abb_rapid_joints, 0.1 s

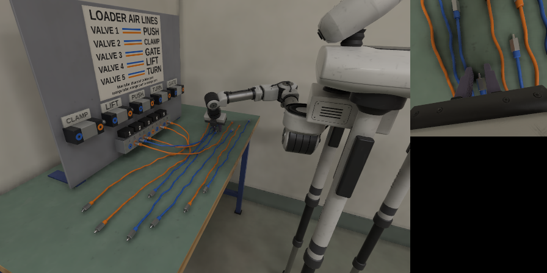R joints 81 102 -93 116 74 -98 121, 650 -286 15, 2 -50 -86, -100 -4 1, 22. Torso joints 558. Base. Camera 276 750 503, 36 -82 -44, -91 -41 2
MoveAbsJ [81.0,102.2,-93.0,115.6,74.2,-98.2,121.0], vmax, fine, tool0;
g_MoveTo 22.4;
Set_torso [558.1];
Set_base [0.0,0.0,0.0];

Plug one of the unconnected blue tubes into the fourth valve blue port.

MoveAbsJ [79.9,101.8,-92.5,117.2,74.9,-99.3,123.2], vmax, fine, tool0;
Set_base [-0.1,0.1,0.0];
